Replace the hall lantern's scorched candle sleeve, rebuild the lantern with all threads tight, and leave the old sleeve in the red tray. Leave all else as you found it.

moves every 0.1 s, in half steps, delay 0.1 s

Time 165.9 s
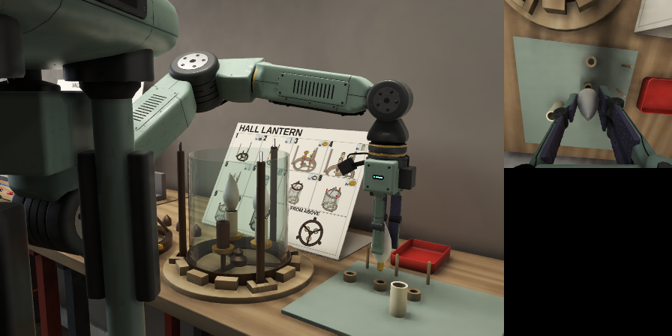C511 R560571443500600500555500584033e476501475

R502504499500500500500
hold
hold
R496518499
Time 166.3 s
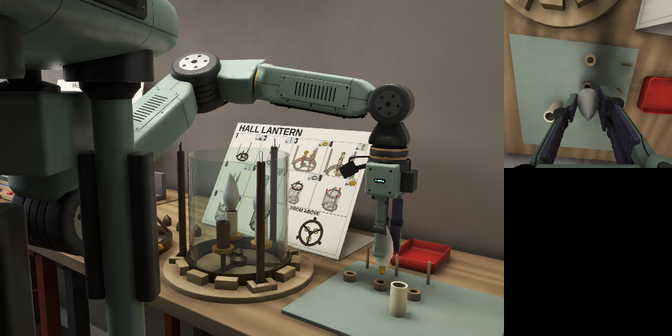C511 R561571443500600500555500584033e476501475

R494534500500502500500e499502502
R496534499
R500518500
R498514501
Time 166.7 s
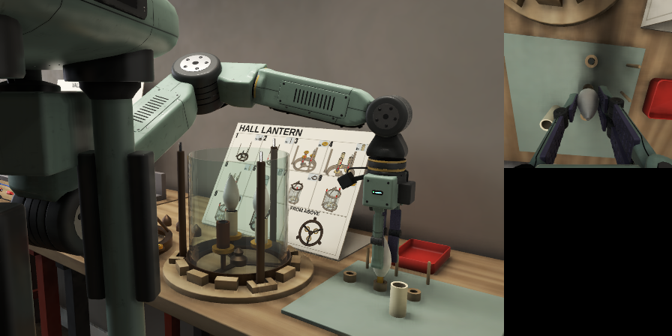C511 R560577443500600500555500583033e476502475

R500512500e501496498
R500508500e501494496
Re501498498
hold
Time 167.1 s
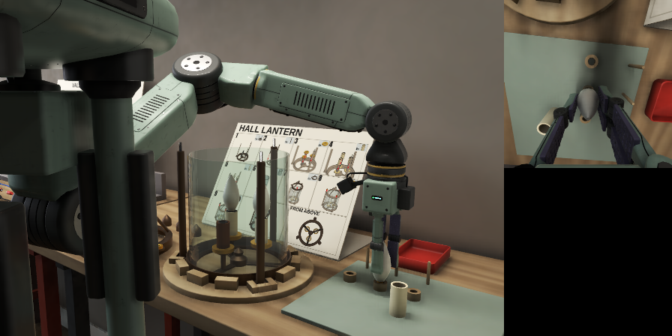C511 R560579443500600500555500583033e477501475

hold
R500500500500500500511
hold
hold
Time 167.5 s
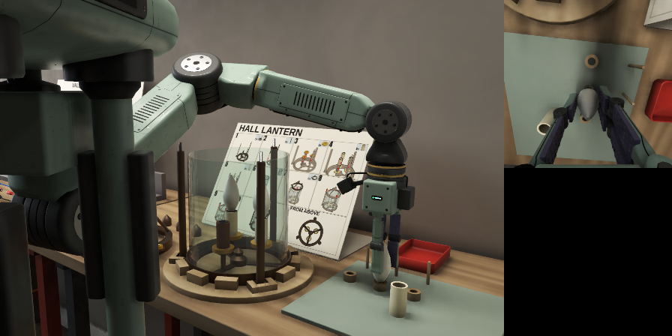C511 R560579443500600500555500583035e477502475

hold
hold
hold
hold
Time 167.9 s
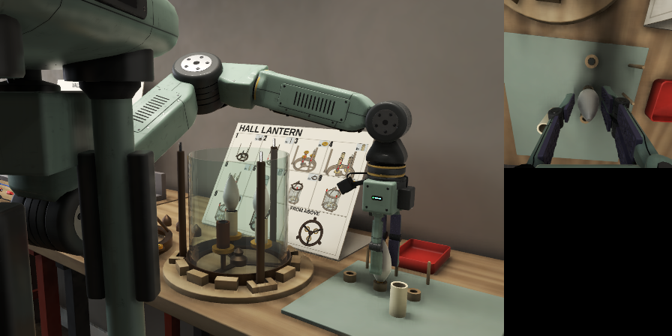C511 R560579443500600500555500583044e477502475

R500476500500500500492
R500450500e492492500
R498434501e492496502
R496436501e491498505
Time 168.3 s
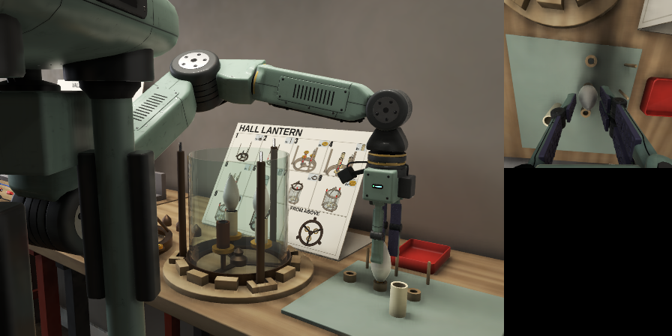C511 R560572443500600500555500583036e476500475

R481440506e479496508
R459442510e463494517
R434432517499500502500e442492523
R419416524497500503500e431492527
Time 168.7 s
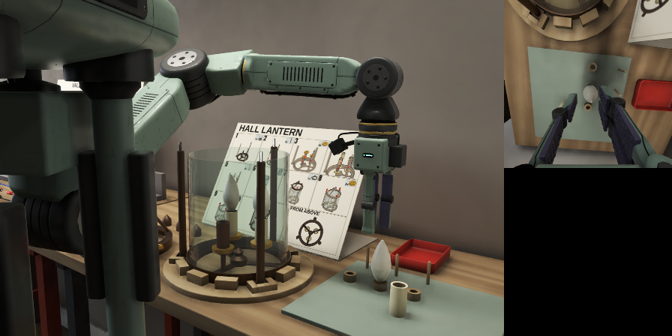C511 R554559444500600500555500583036e471500477

R412406526e424490524
R413408523497500503500e427484515
R413406523497498505500e429484508
R413412523497502505500e435490506
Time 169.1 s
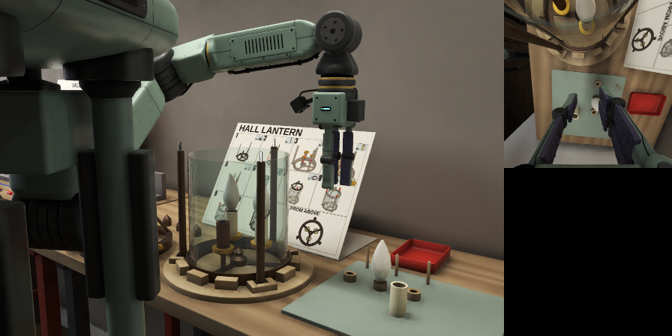C511 R536540450500600498555502583036e455497482

R403428524497524503500e432506516
R393446525497548503500e425518522
R397462524496574501500e432530524
R408474521496592501500
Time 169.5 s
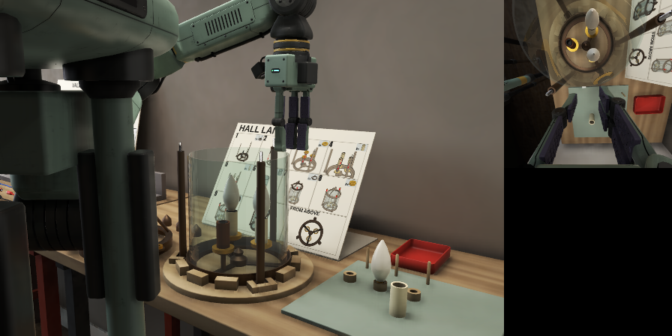C511 R516526455499600497572503569036e440498485

R424482518496598501500e458534521
R432484516496602501500e447510503
R439488512496602499500e438490489
R441490511496600499500e435488484
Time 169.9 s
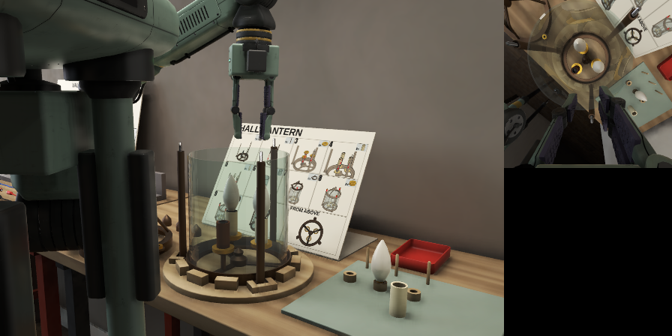C511 R500522458497600496600503506036e429503489

R443492512495598497500e436488481
R451498512495588497500e445494483
R469520507496562499500e462510497
R487550504498532501500
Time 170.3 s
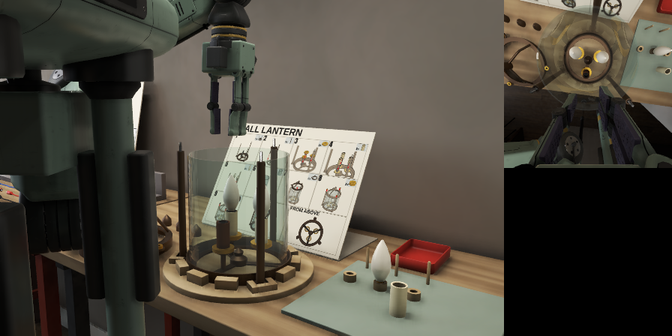C511 R489521461497600495583500444036e416502485

R497586503
R499612502
R500622500500500500500
R500618500e483560522
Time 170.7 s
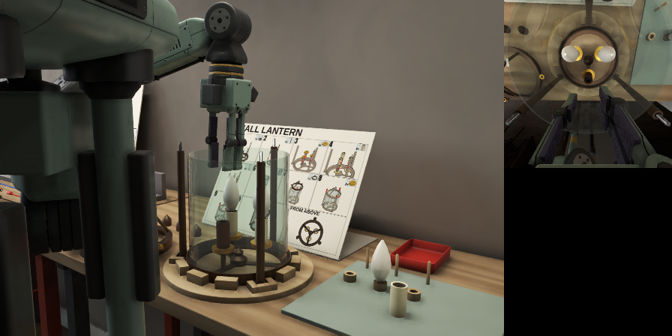C511 R489540461495600495578500437036e411510489

R500592500
R500568500
R500542500
R500526500
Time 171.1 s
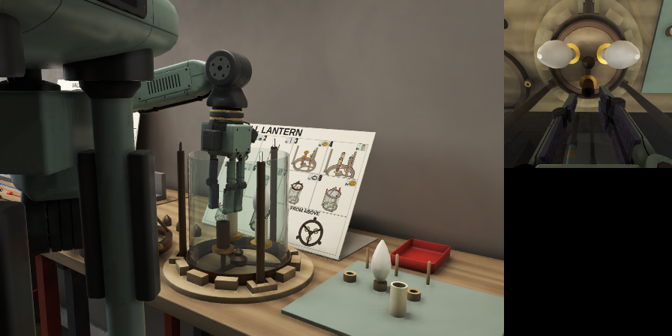C511 R489558461495600495578500437036e409520492

R500512500
R500504500
hold
hold
R500514500e492490494
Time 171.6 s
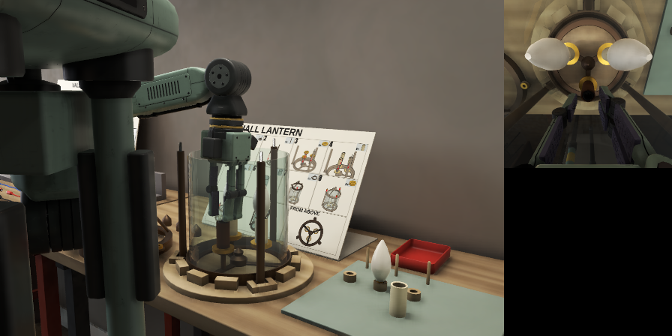C511 R489560461496600495578500437036e408521492

R500526500e486480487
R500528500e489486491
R502522499
R500512500
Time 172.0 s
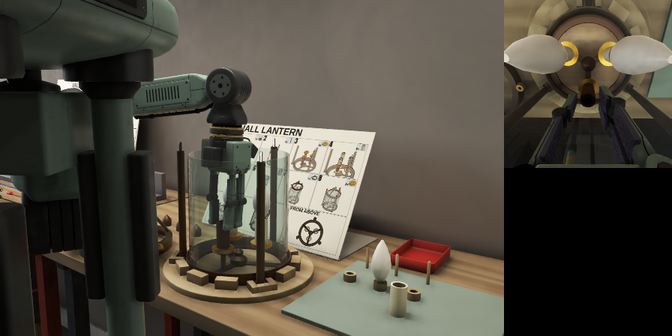C511 R489565461495600495578500437036e406519491

hold
R500500500
R500500500500500500485
hold
R500500500
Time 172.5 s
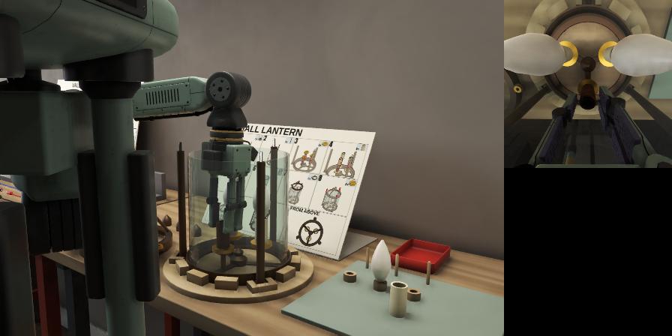C511 R489566461496600495578500437036e406519491

hold
hold
hold
hold
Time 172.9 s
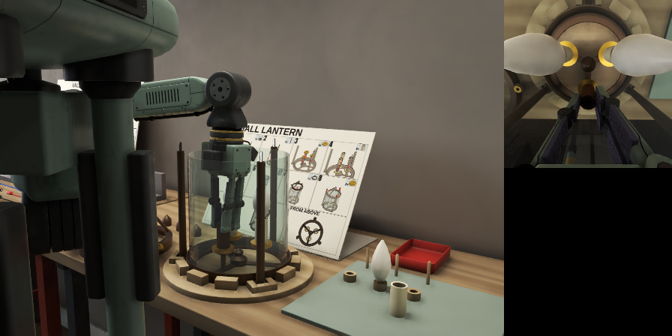C511 R489566461496600495578500437024e406519491

hold
R500484500
R500462500
R500430500
R500406500
R500392500
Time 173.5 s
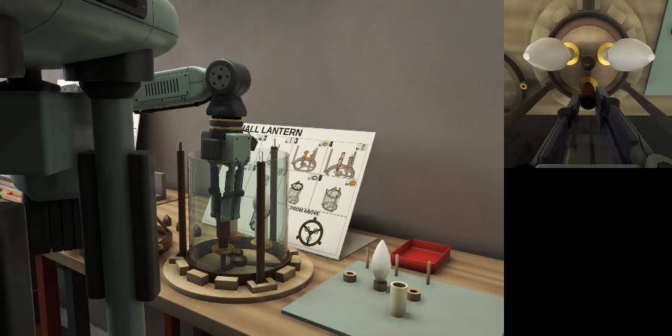C511 R489559461496600495578500437024e406516490

R500386500
R499384498e520452482
R501388498500498500500e524454481
R502396499500488500500
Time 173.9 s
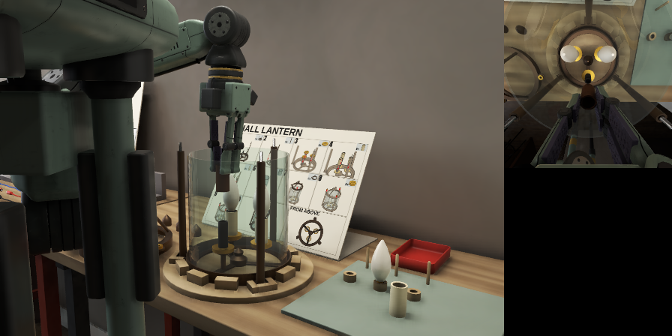C511 R488536461496600495578500437024e409506486

R502410501501472502500
R513432500501446502500e508446464
R524454503500424500500e518468482
R535476506500412500500e530492504
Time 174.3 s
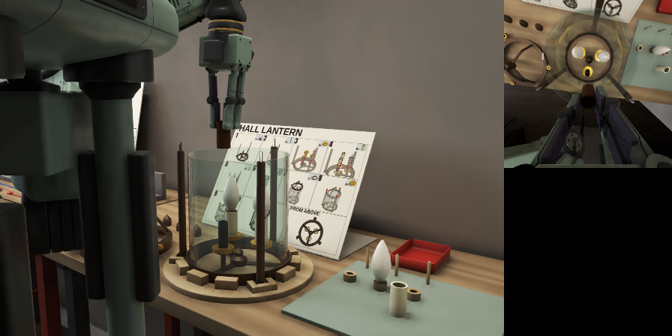C511 R490517461497600494589500454024e411495479

R544486508500410500500e537502512
R550494508500410500500e541502513
R552498508500410500500e541502511
R557504508499410498500e541504511
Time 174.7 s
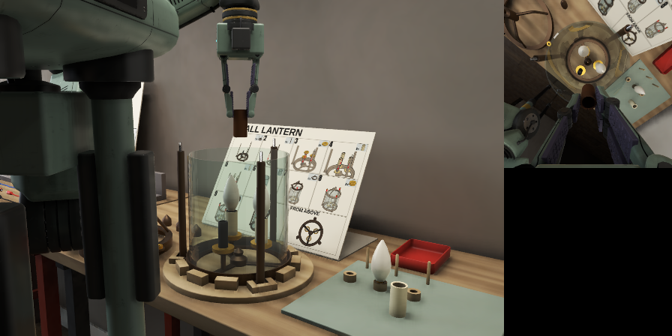C511 R498513463501600493599500515024e419494480

R561508509499410498500e545504510
R570514513500410500500e555504509
R583520513500414500500e565504508
R601530516501432498500e577506507
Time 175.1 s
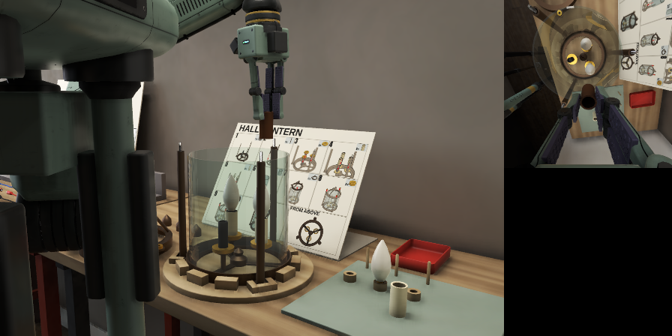C511 R511514465504600495570501572024e429494482

R612542519501452498500e587510504
R614560519501472498500e587518504
R612576519501482498500e582520501
R608584519501488498500e576516497
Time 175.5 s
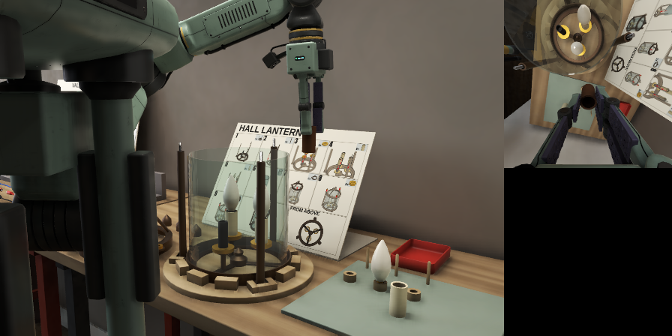C511 R532523468506600497539501592024e446496483

R604584520501490498500e574512489
R601586518501488498500e572510483
R599588519501486498500e575512478
R599590519501484498500e577510471
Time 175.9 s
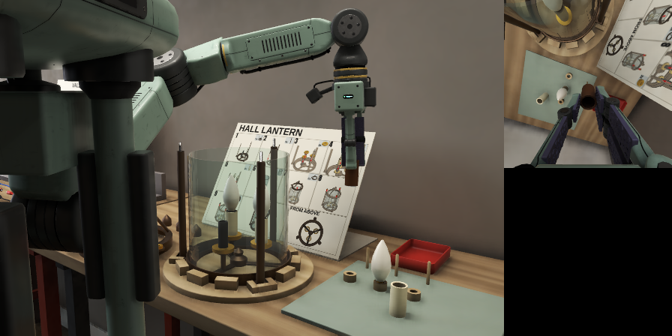C511 R554540471506600497530501595024e463499481

R597590518501484498500e577510465
R597594518501480498500e585510454
R590590517501478498500e584512446
R573572514501478498500e570512448
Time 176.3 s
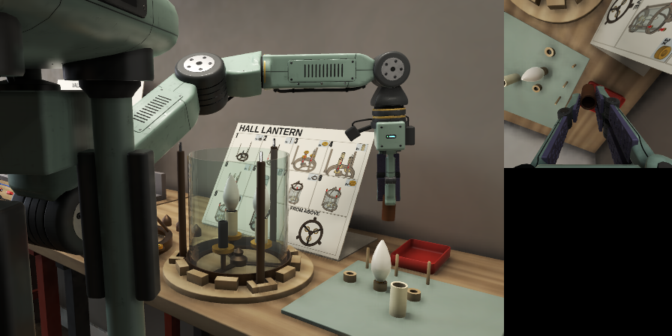C511 R574559475506600498518501598024e480502473

R553552511501482498500e554508455
R531530508501488498500e531502470
R518518505501492498500e518500482
R509508504
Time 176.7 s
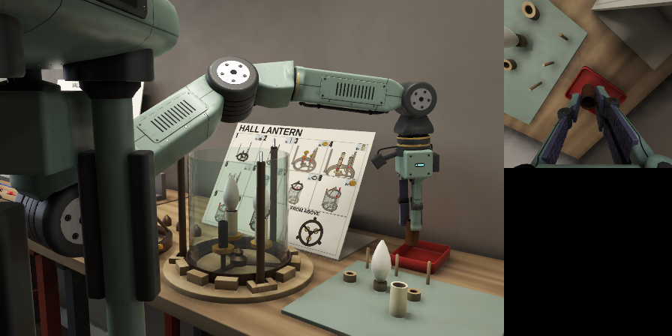C511 R586571477506600499505500600024e493505464

hold
hold
hold
R501516496500502500500
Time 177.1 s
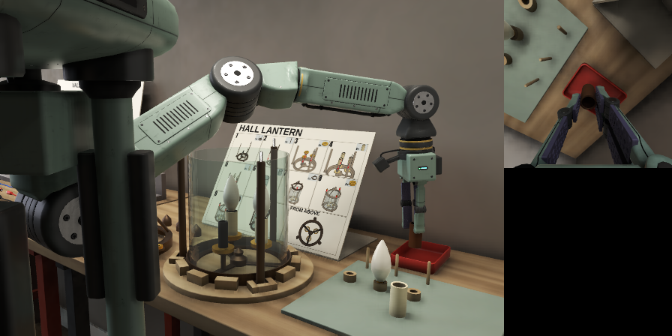C511 R587572477507600500503500600024e494505463

R502532491e501500498
R500540492502502499500e503498495
R501530496e503498495
R499524498500500500500e503502497
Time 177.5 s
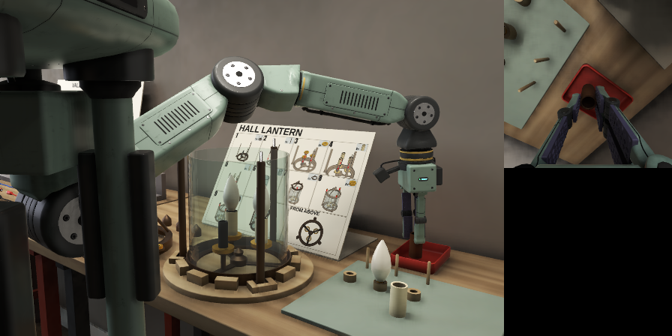C511 R587578476507600501504499600024e494505462

R500516500
hold
hold
R500502500
hold
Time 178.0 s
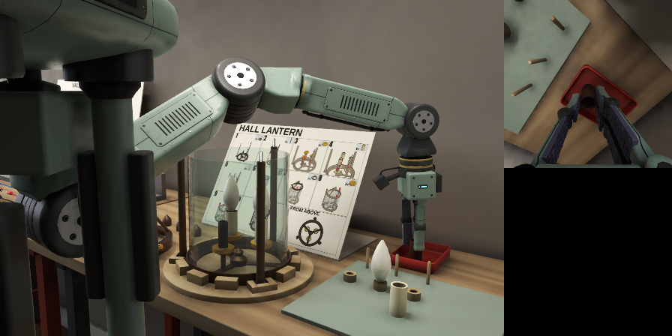C511 R587581476507600500504499600024e495505462

hold
R500502500500500500514
hold
hold
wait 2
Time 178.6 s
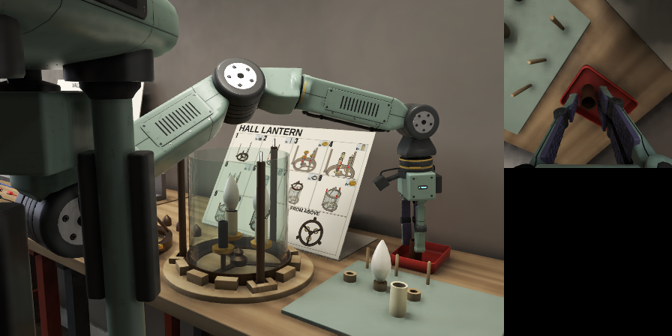C511 R587581476507600500504499600037e495505462

hold
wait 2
R500478500
R499458498500504500497e493496504
R493456483500510500500e486492508
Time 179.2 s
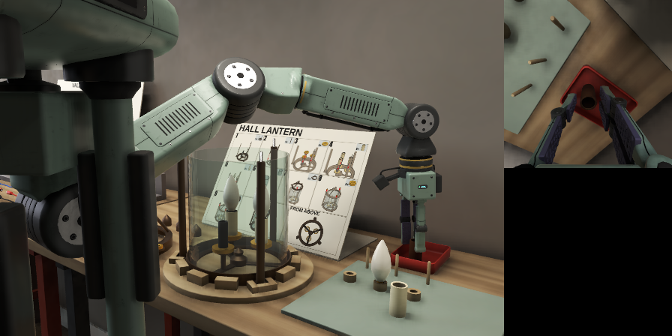C511 R587580476507600500504499600038e494505462

R484470465502520501500e479486512
R470474432502532501500e463482523
R457470402502544501500e455484532
R448474386500548500500e456492534
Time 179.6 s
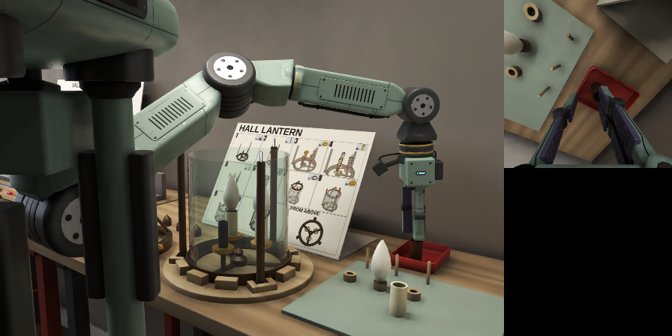C511 R584572469507600500517498598035e490502465

R447480382501544502500e469502528
R446492380499542502500e478504519
R443500377497540503500e487502512
R446516387496536501500
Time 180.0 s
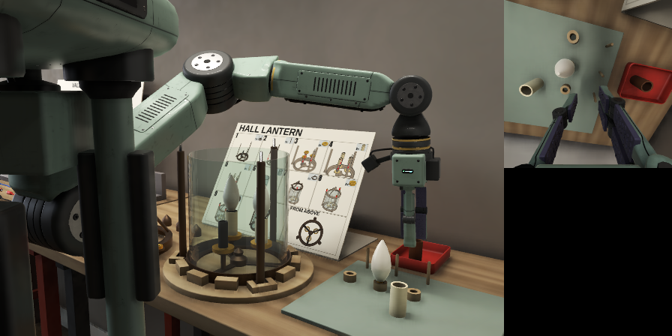C511 R573568444507600499548497587035e482501471

R448528392496534501500
R459530418497526503500
R475520449497518503500
R486512475
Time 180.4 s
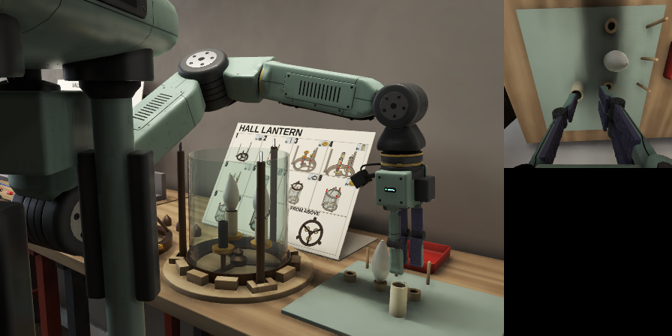C511 R562572423506600497567498574035e481500471

hold
hold
hold
R500516500
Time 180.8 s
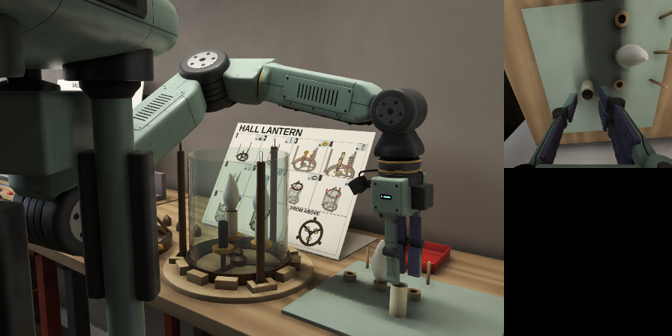C511 R561573420505600496570500571035e482500471

R500530500
R500532500e504502499
R500526500500502500500e503498495
hold
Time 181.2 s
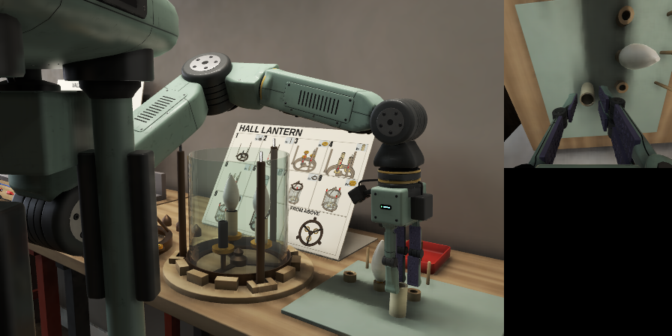C511 R561578420505600495570500572035e482502471

hold
R500500500
R500500500500500500486
hold
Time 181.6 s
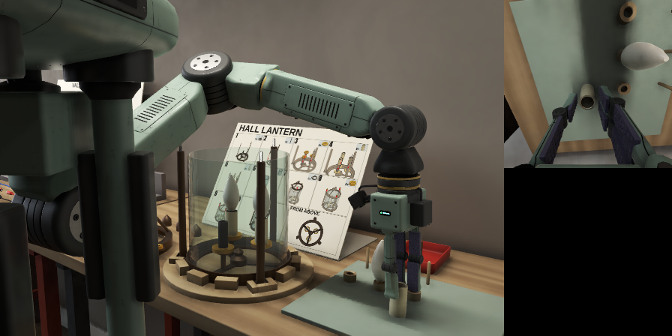C511 R561579420505600495571500571035e483501471

hold
hold
hold
hold
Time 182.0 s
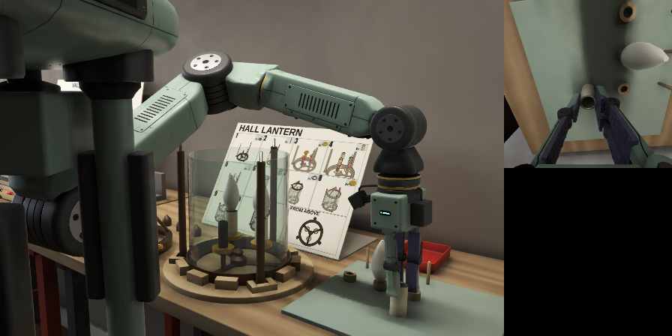C511 R561579420505600495571500571024e483501471

R500500500500500500496
hold
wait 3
R496486501
R491470505e485494506
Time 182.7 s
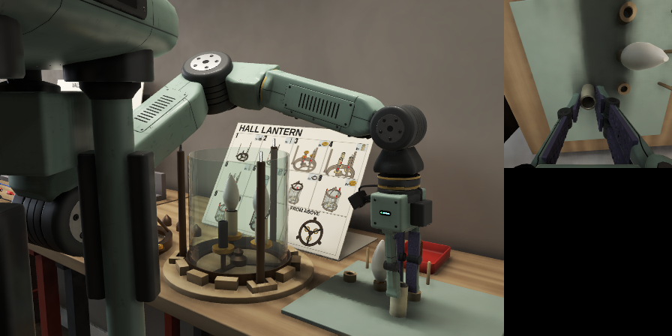C511 R561579420505600495571500571024e483501471

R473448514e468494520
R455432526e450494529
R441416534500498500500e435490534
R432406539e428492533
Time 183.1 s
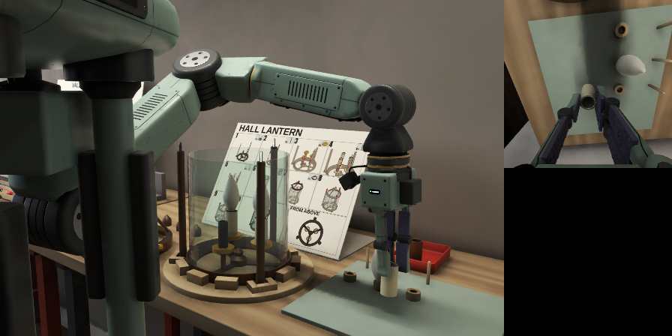C511 R556570423506600495571499571024e476500474

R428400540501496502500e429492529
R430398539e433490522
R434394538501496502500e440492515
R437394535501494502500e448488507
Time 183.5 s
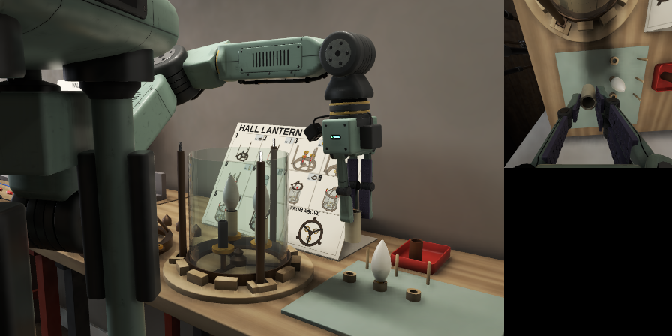C511 R542549431507600495569499572025e461498480

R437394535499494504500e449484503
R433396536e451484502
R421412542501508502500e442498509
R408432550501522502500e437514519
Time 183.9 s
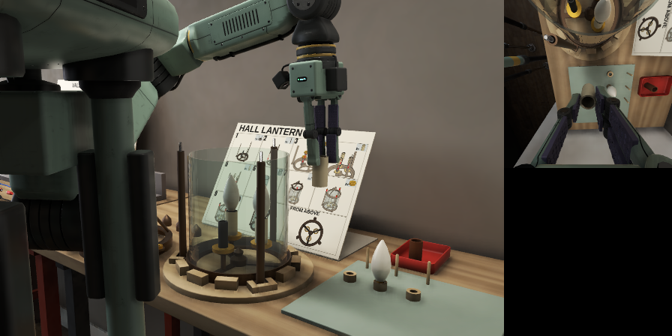C511 R529528438506600495566500575025e449495482

R406458555501548502500
R411476551501570502500e453546532
R423492543501584504500e455536524
R435498536501586504500e445510506
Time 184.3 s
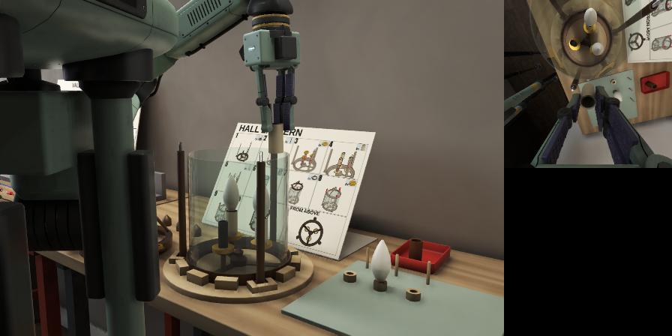C511 R510517449505600494586498551024e437501487

R441500534501590502500e435494492
R446502530501586502500e435486486
R450504529501586502500e439486483
R453506526500586500500e441488482
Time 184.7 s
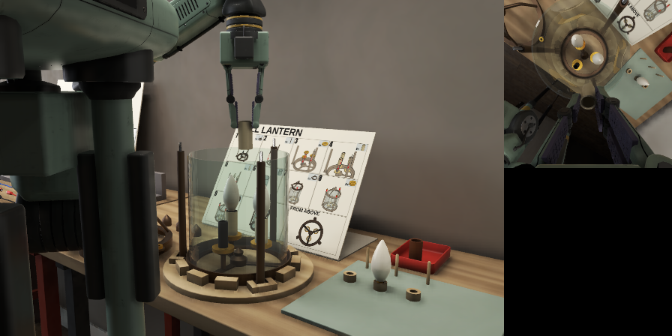C511 R498517456500600493600499492024e425502487

R459510522500576500500e449492484
R468516518500562500500e461498488
R482546511501538502500e471516502
R495580506e477536515
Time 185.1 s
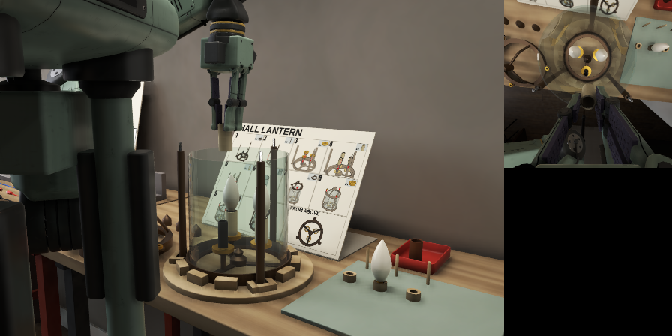C511 R489519461497600494582499442024e414501484

R501606502e480548523
R500614500e480554523
R500598500
R500570500
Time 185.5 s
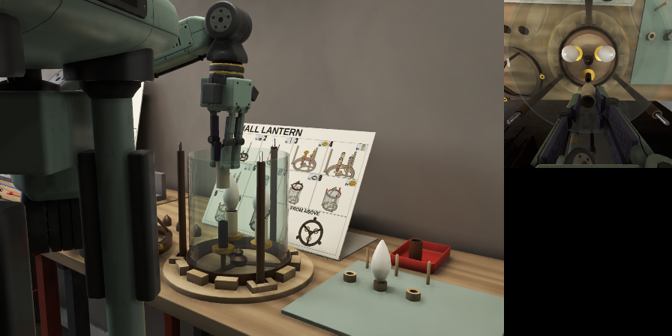C511 R489539461495600495578500437024e410509488

R500544500
R500526500
R500512500
R500504500
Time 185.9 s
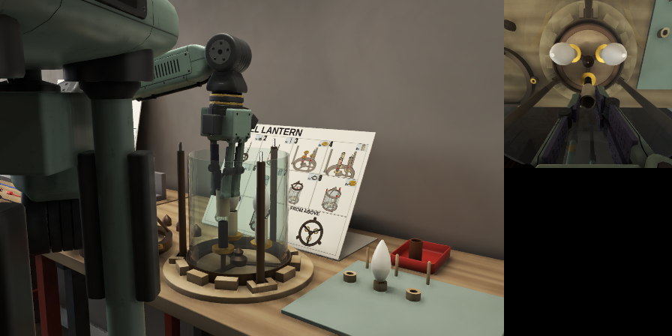C511 R489550461496600495578500437024e408514490

R500500500
hold
R500502500
R500514500
R498526501
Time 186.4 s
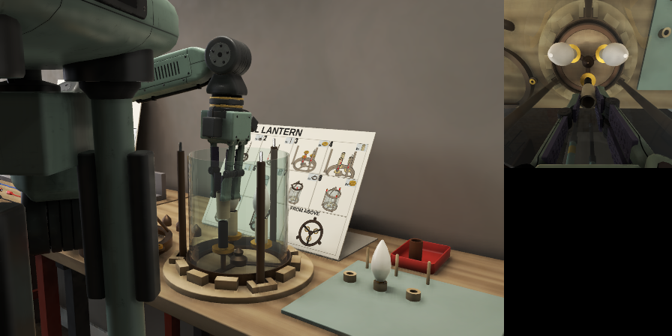C511 R489551461496600495578500437024e408515490

R498532501
R500534500
R500534500
R500534500
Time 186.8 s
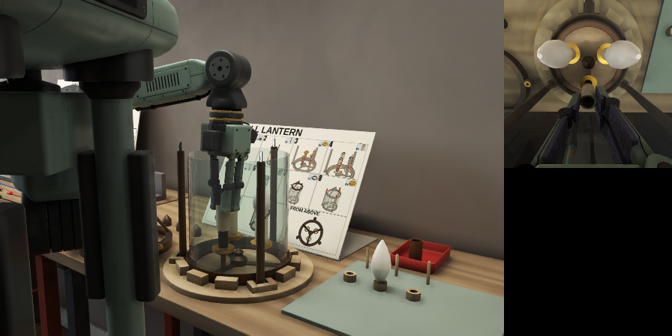C511 R488558461495600494578500437024e407517491

R500532500
R500532500
R500524500
R500514500e499512504
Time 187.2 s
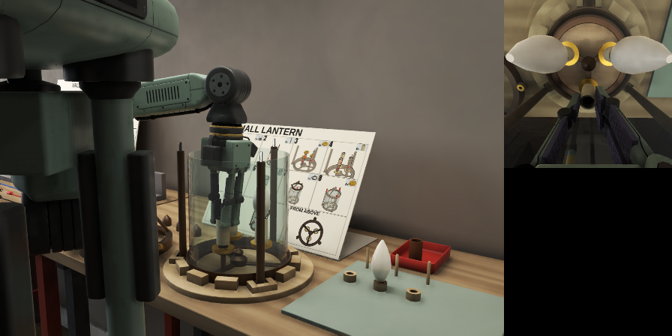C511 R488565461495600495578500437024e407520491

R500506500e499510504
hold
hold
R500502500500500500512
